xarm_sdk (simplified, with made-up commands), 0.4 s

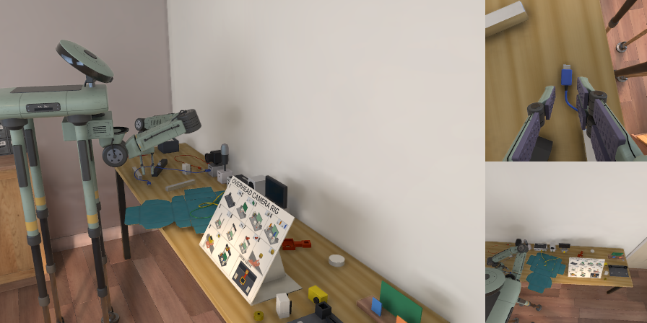R 377 215 63, -1 -36 -93, -100 1 0, 30. Base. Camera 226 -1933 796, 28 91 -31, 95 -30 0
arm.set_servo_cartesian([376.7, 215.0, 63.3, 179.8, -21.1, -90.5])
arm.set_gripper_position(210)
base.move(0.0, 0.0, 0.0)

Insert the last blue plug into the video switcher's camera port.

arm.set_servo_cartesian([375.4, 201.1, 30.5, 179.8, -21.0, -91.3])
base.move(0.2, 0.0, 0.0)
